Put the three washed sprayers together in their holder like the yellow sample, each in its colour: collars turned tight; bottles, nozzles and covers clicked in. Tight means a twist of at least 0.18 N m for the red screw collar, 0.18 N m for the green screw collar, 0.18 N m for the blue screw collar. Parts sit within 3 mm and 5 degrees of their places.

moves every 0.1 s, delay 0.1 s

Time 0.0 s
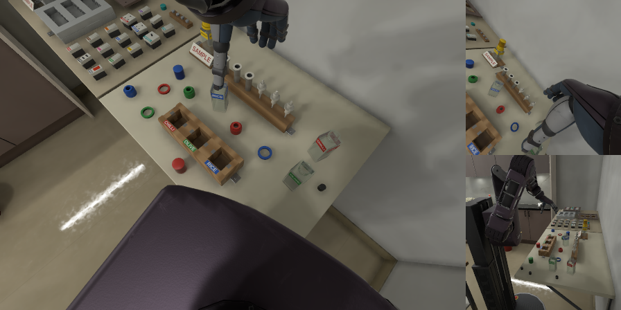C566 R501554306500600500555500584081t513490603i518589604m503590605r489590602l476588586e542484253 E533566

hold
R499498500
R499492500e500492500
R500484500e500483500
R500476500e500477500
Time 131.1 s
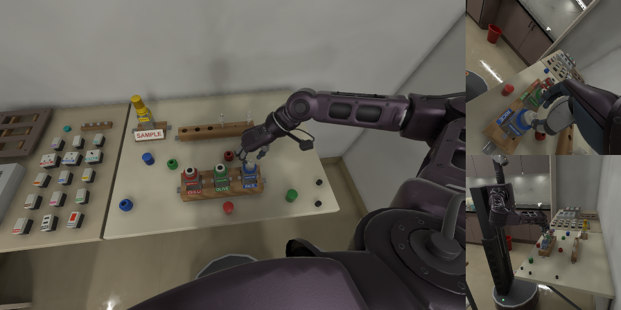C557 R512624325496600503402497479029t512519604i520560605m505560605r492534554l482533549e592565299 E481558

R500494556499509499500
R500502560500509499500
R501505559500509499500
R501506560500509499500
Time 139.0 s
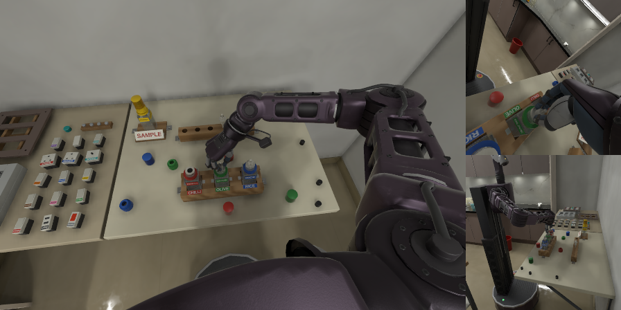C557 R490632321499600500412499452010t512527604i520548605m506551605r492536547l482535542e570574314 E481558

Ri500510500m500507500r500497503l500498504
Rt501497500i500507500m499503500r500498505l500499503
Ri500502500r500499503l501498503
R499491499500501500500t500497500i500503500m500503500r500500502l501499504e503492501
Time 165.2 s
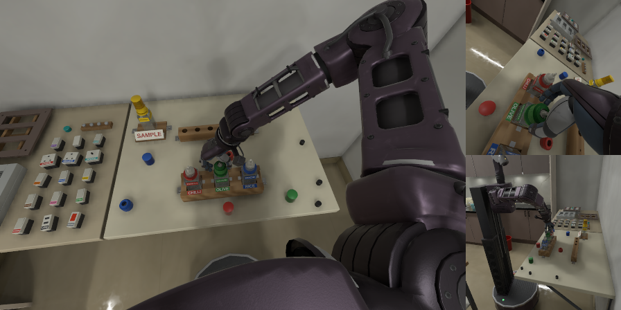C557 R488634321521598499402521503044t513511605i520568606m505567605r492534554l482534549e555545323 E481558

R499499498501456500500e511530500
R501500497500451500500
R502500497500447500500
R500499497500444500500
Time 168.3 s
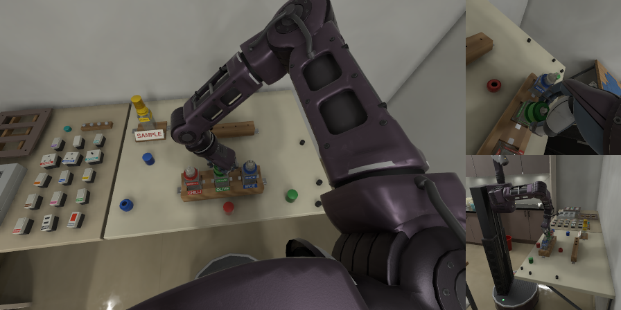C557 R489634322480598501598520497036t513515605i520563606m505563605r492534555l482533550e525544325 E481558

R499500499500503500500t500499500i500496500m500499500
R499500499500506500500t500505499i500498499m500498499
R499500498500523500500t501511498i499496499m500496499r500500498l500500498e504503501
R499499498500544500500t501513498m500496499
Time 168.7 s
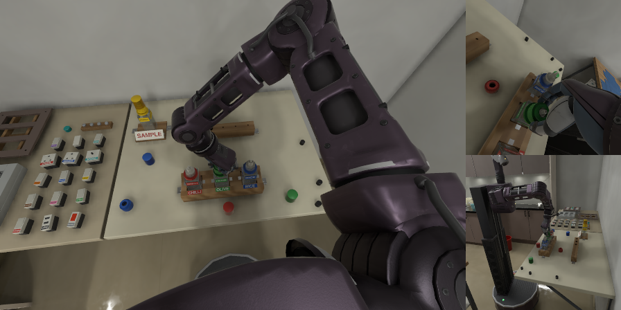C557 R490634322480598501598520492033t512515605i520560606m505561605r492534555l482533550e525545325 E481558

R498499497500558500500t502511498i499494499m500495499r500500497l501500498e512508502
R498500497500561500500m500494498l501500498
R497500498500562500500r500500498e520503501
R497500498500563500500t502510498r500500498l500500498
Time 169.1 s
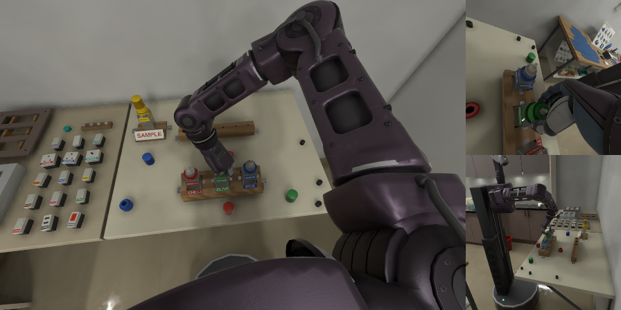C557 R489634321486598514569520431031t512517604i520561606m505561606r492534553l483533548e530547326 E481558

R497499499501563500500t502511498i499493498r500500498l500500498e533507500
R497499499500563500500t502512497m500494498r500500498
R498500500500563500500t502513497i499492498m500493498r499500498l500500498e538507497
R498500500500563500500t502514497r499500498l500501498
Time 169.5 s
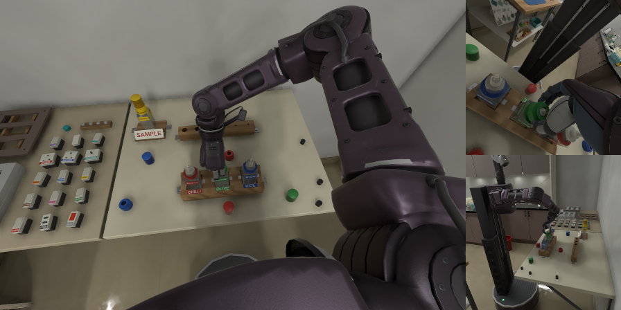C557 R489633321502598521491521403031t512517604i520560605m505560605r492534550l483533545e541549326 E481558

R498500500500562500500e531500495
R499499500500561500500r500501499e529500494
R499499500500557500500r500501499l500501499
R499499500500551500500e513493496
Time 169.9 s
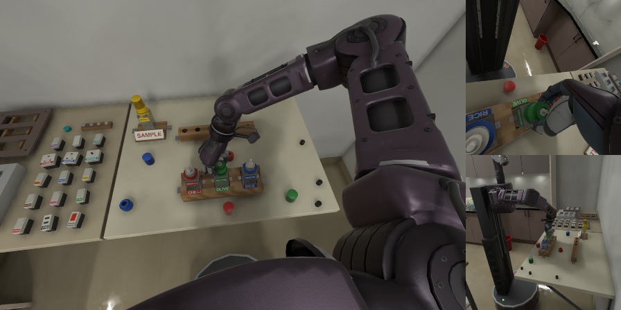C557 R489634322517598512420521443031t513517604i520560605m506560605r491534548l482534544e553551324 E481558

R499499500500547500500
R499500500500547500500
R500500500500549500500r500501499l500501500
R500499501500552500500
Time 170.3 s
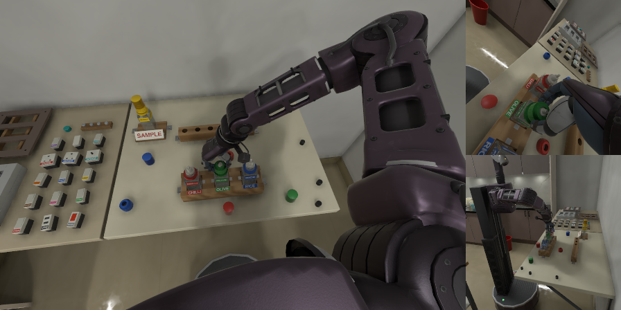C557 R489634322521598497403521514031t513517604i520560605m506560605r492535548l482535543e560552322 E481558

R500499501500557500500
R500500501500562500500e496526500
R500500500500564500500e482517504
R500500499500564499500e467498510
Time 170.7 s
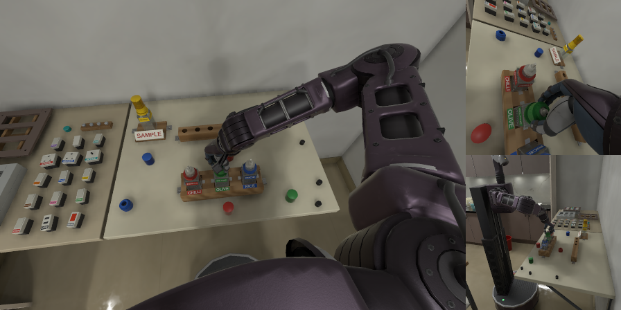C557 R489634322514598484434521572031t513517604i520560605m506560605r492535547l482535543e561560321 E481558

R500499499500563499500e454477513
R501499499500562499500
R501500498500563499500
R502500498500555499500e446458502
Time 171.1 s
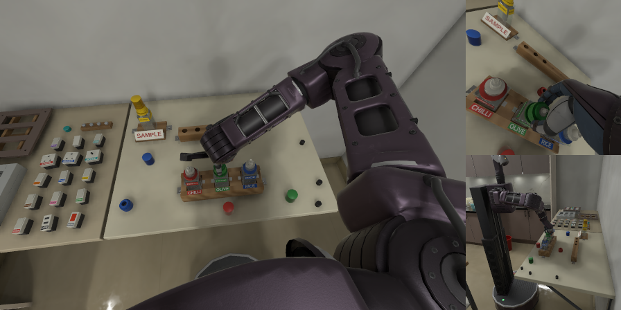C557 R489635322494598480523521595031t512517604i520560605m506560605r492535547l482535543e542556326 E481558

R501499499500533499500
hold
hold
hold
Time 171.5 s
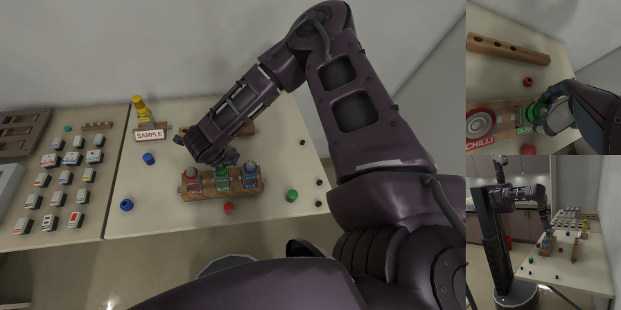C557 R490635322487598484558521579031t512517604i520560605m506560605r492535547l482535543e533547326 E481558

hold
Rt503514497m499493498r500501500
hold
R499498499
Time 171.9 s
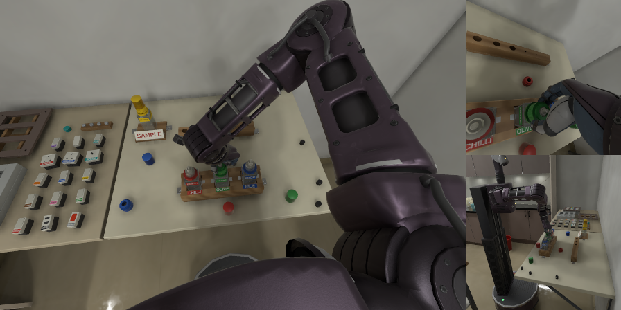C557 R489635322487598483558521579031t513517604i520560605m505560605r492536547l482535543e533547326 E481558

hold
hold
hold
Rt501508499i499495500m500496499
R499499498500496500500t500501500i500499500m500499500
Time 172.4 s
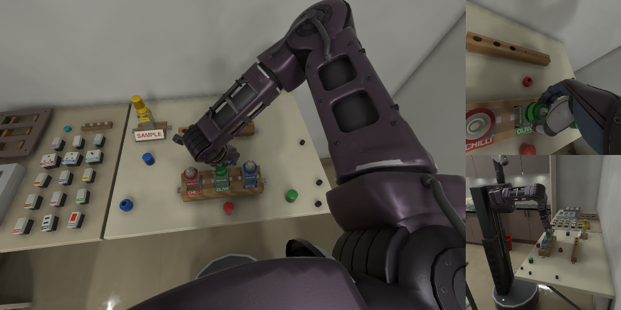C557 R489634322487598483558521579031t513517604i520561605m505560605r492536547l482535543e533547326 E481558

R499499499500477500500t500498500i500502500m500502500e504492499
R498499499500456500500t500496500i500504500m500504500
R497499499500444500500t500495500i500505500m500506500r500499501l500499501
R497499498500441500500t499496500i500505500m500506500r500500503l500500502e536507499
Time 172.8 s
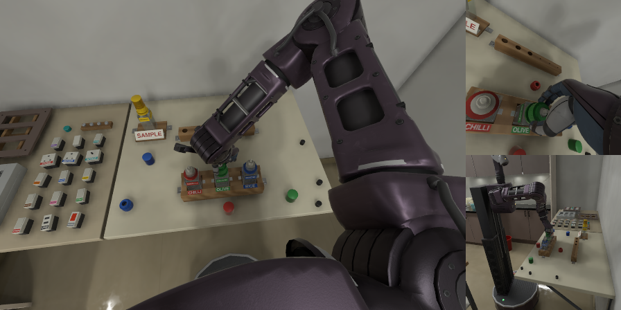C557 R489634322495598479523521595037t514514604i520563606m505563605r492536547l482535543e535544325 E481558

R497499498500441500500i500503500m500503500r500499504l500499503e550519498
R498500499500442501500r500497504l501498505e551527494
R498500499500442501500r500498504e546522492
R498499498500442501500l500500502e531512492
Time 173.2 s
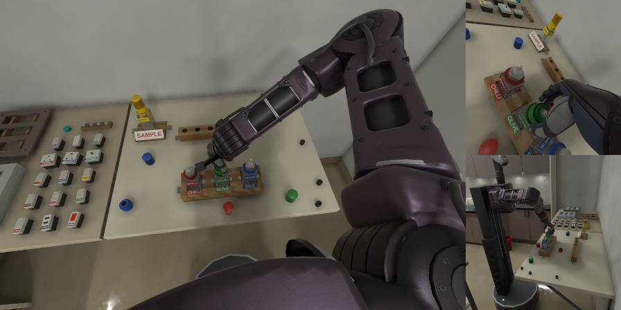C557 R489634322512598482446521581044t513511605i520567606m505567605r492534552l482533547e550549324 E481558

R498499498500442500500r500500502l500500501
R498500497500442500500t500501500r500500502l500500501e496481500
R498499498500448501500m501500500
R499499499500456501500l500500501e486484502
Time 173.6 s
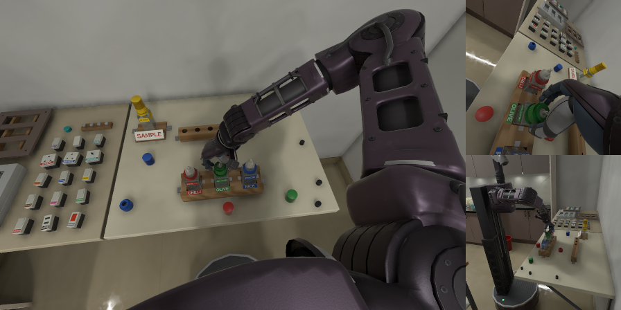C557 R489635321521598495404522518044t513511605i520567606m505567605r492533554l482533549e556548323 E481558

R499499500501459501500e497504501
R499500498501456501500e508527500
R501500497500451500500
R501499497500447500500
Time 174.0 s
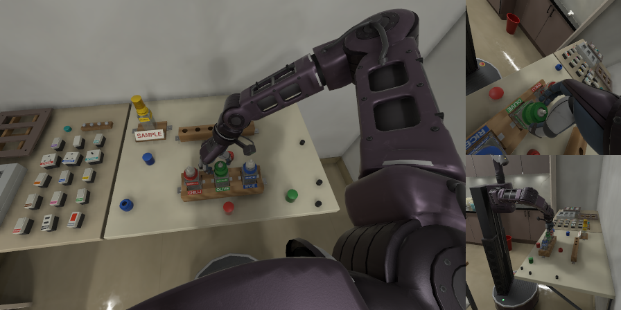C557 R489634322518598510414521454043t513512605i520567606m506567605r492533555l482533550e555551323 E481558

R500499497500443500500
R500500497500442500500
R501500498500440500500e473506505
R501500499500440500500e470498504
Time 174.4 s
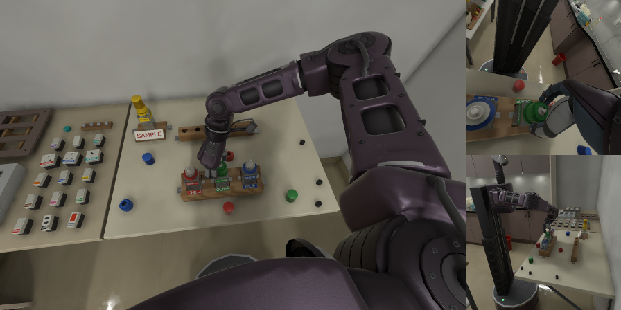C557 R489634321508598519463521409043t513512605i520567606m506567605r492533555l482533550e550556324 E481558

R501499499500441500500e468492504
R501499499501442500500e469486502
R501501499501441500500e466481500
R501499500500441500500e469480499
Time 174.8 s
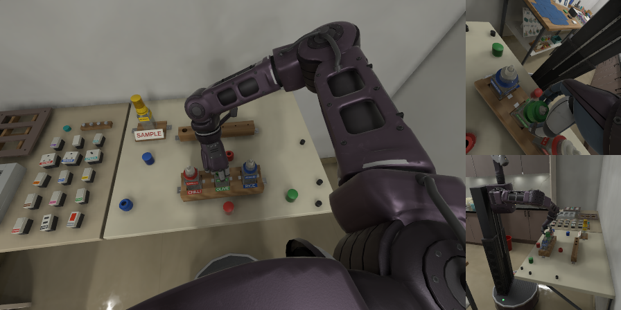C557 R489633321491598519542521411043t513512605i520567606m506567605r492533555l482533550e538554326 E481558

R500499500500441500500e470478497
R500499501500441500500
R500500500500442500500e485487497
R500500500500458500500
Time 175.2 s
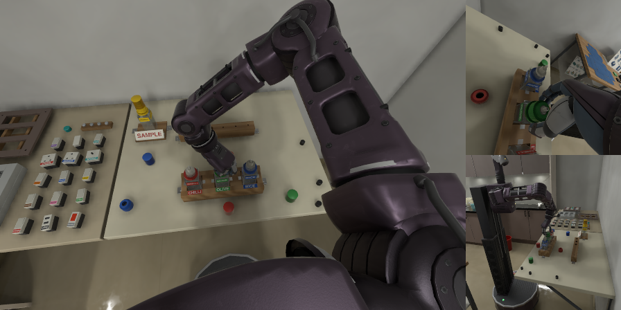C557 R489634322480598506593521471043t513512605i520567606m506567605r492533555l482533550e527546325 E481558

R500499499501480500500
hold
R499500499
hold
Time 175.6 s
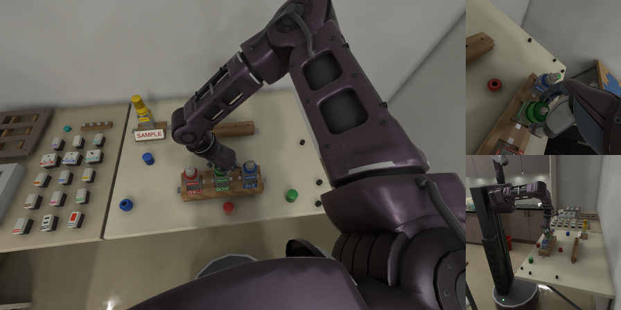C557 R489634322479598501598521498043t513512605i520567606m506567605r492533555l482533550e525544325 E481558

Rt500505500i500495500m500495500
R500500498500501500500
R501500498t500505500i500495500m500495500
R501500499500501500500t500504500i500494500m500494500
R500500499500502500500t500504500i500494500
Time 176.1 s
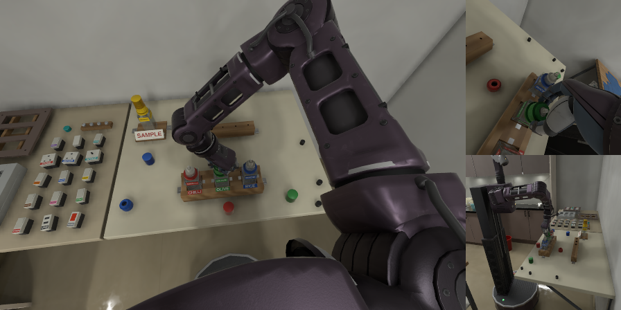C557 R490634321479598501598521497034t513516605i520562606m506563606r492533555l482533550e525544325 E481558

R499500499500505500500t500501500i500498500m500499500
R499500498500513500500t500508499i499498499m499498499
R498500498500533500500t501513497i499496498m499496498r500500498l501500498e504505501
R498500498500552500500t502515497i499494499m500494498
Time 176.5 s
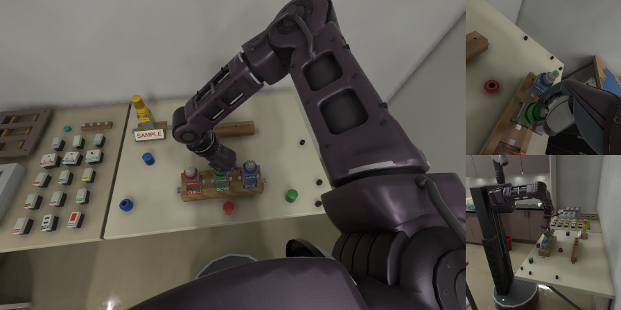C557 R490634321479598504596521484032t512516605i520561606m505561606r492533555l482533550e526545325 E481558

R497500498500561500500i499493499r500500497e513507502
R498500498500562500500t502513497i499491498m500492497l500500498
R497500498500562500500m500492498r500500498e521506502
R497500498500562500500r500500498l500500498e530509501
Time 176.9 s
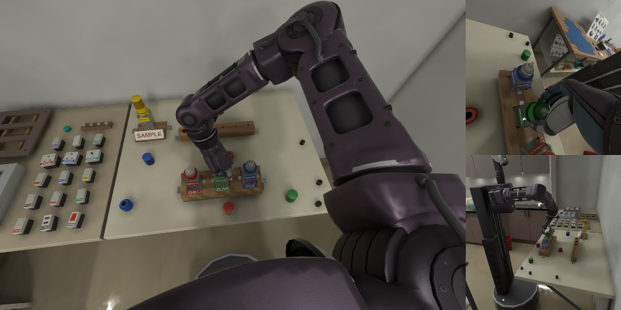C557 R489635321487598516561521423031t512518604i520561606m506561605r492533552l482533547e531548326 E481558

R497500499500563500500
R498500500500564500500t502514497i499493499r500500498l500501498e537511498
R498499500500562500500
R498500500500562500500e533501495
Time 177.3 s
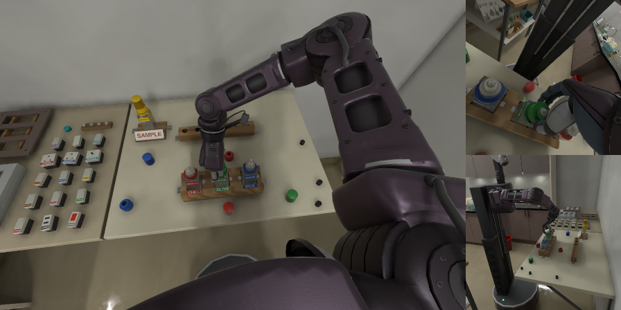C557 R489635322505598520480521404030t512517604i521560605m506561605r492533550l482534545e543551326 E481558

R498500501500562500500r500501498l500501498e531500494
R498500501500559500500e523497495
R499499501500554500500e517492495
R499500500500548500500e510491497
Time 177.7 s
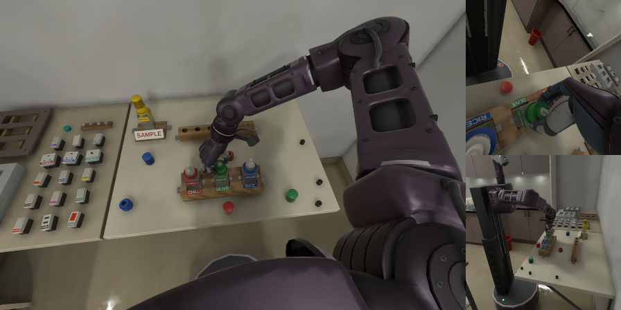C557 R489635322518598510415521451030t512518604i521560605m506561605r492534548l482535543e554551323 E481558

R499500500500546500500t503514497i498492498r499501499
R500499501500548500500
R500500501500550500500
R501500501501555500500
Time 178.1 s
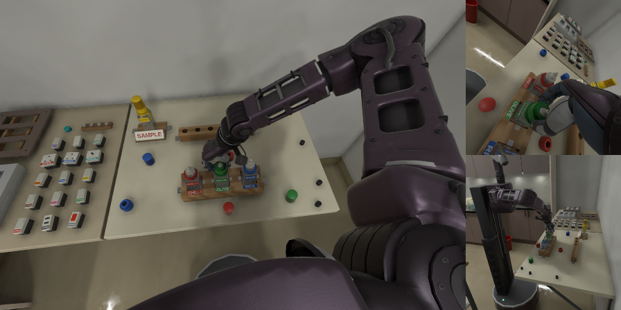C557 R489635322521598496403521514030t513517604i520560605m506560605r491535547l482535543e559551322 E481558

R501500501501560500500
R501500501500563500500e491524501
R500500500500564500500e475505508
R500500499500563499500e458487512
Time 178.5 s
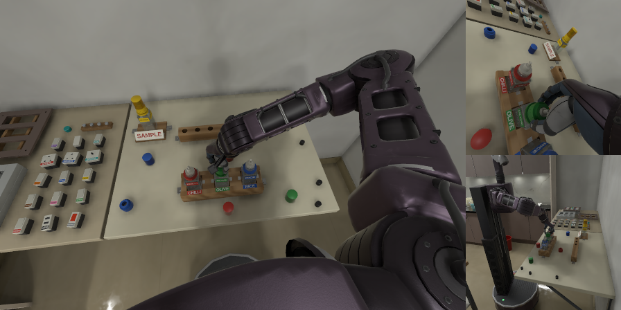C557 R489635322512598483443521579030t513517604i520560605m506560605r491535547l482535543e560562321 E481558

R500500498500563499500
R501500498500563499500
R502500498500561499500
R502499499500544499500e452458501
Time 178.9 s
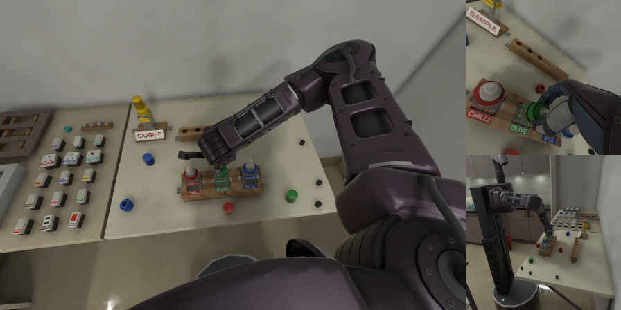C557 R489636322494598480524521595030t513517604i520560605m506560605r491535547l482535543e545558325 E481558

hold
hold
hold
R500499499500501500500
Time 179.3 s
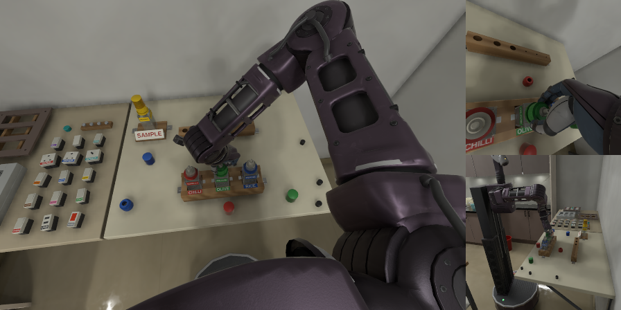C557 R490635322487598484558521579030t513517604i520560605m506560605r491535547l482535543e533547326 E481558

hold
Rt501515497i499493499r500501500
Rt500509498i499496499m500496499
R499499499500499500500t500501500i500499500m500499500r500500499e495493499
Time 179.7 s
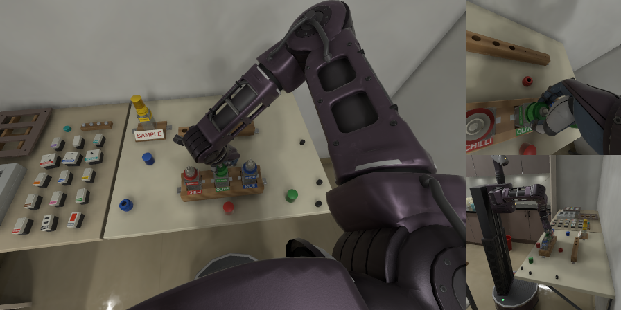C557 R490635322487598484559521578030t513517604i520560605m506560605r491535547l482535543e532547326 E481558

R499499499500491500500t500498500i500501500m500502500r500499500e497491499
R498499499500471500500t500496500i500504500m500504500
R498500499500453500500t500495500i500506500m500506500r500500501l500500501
R498500499500445500500i500506500m500505500r500500503e529502500
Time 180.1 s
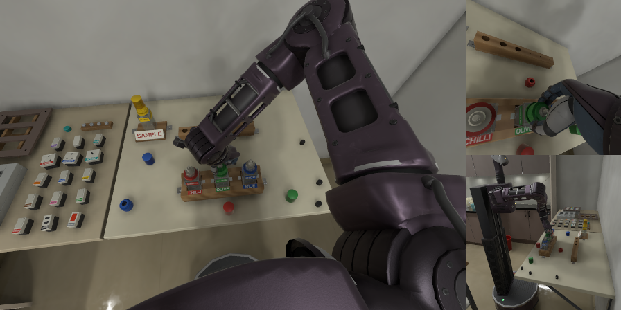C557 R489635322490598482545521587035t513515605i520562605m505563605r491535547l482535543e532545325 E481558

R497499499500443500500t500498500i500503500r500501504l500498504e543516499
R497499499500443500500r500499505l500499503e553524497
R498499499500444500500l501498505e550527493
R498500499500444500500r500500502e540518492
